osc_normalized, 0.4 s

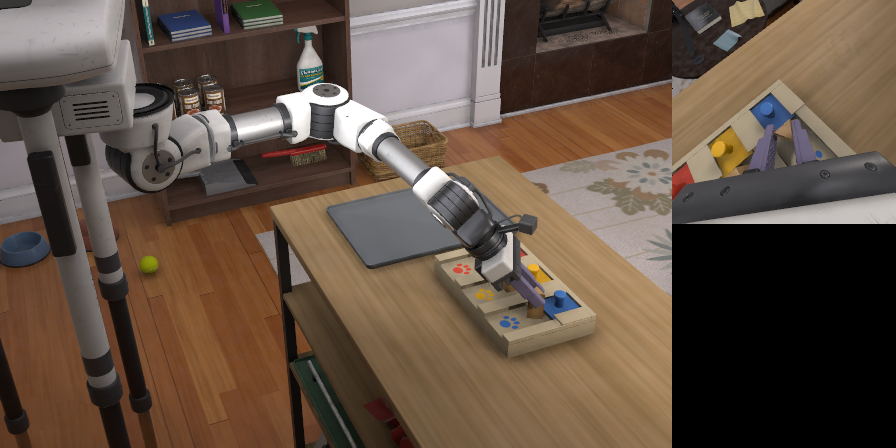R 873 -232 73, 62 -21 -76, -33 -94 0, 22. Base. Camera 374 -1357 966, 12 84 -53, 99 -16 -4

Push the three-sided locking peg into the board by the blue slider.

[-0.003, 0.001, -0.036, 0.000, 0.000, 0.000, 0.71, 0.000, 0.000, 0.000]
